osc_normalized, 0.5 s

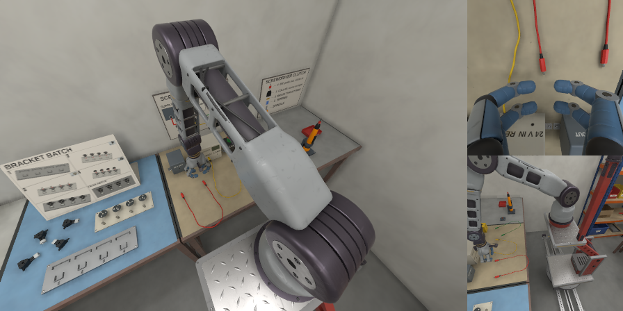R 711 99 67, 0 0 -100, -5 100 0, 25, tips 18 -20 131, 18 21 131, -18 21 131, -18 -21 131. Base. Head -27 49. Camera 188 155 772, 59 -30 -75, -45 -89 0

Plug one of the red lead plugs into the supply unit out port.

[-0.363, 0.586, -0.095, -0.004, -0.001, 0.103, 0.61, 0.000, 0.000, 0.000, 0.000, 0.000, 0.000, 0.000, 0.000, 0.000, 0.000, 0.000, 0.000, 0.000, 0.000, 0.000, 0.000, 0.000]
